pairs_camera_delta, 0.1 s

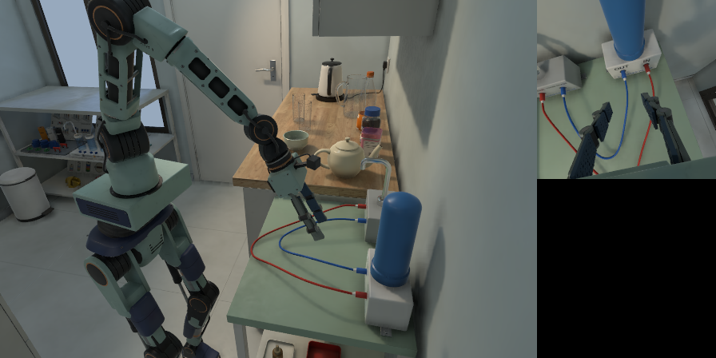R 123 111 845, 51 80 33, -24 50 -84, 60. Camera 716, -4 -86 -50

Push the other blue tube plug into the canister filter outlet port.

done
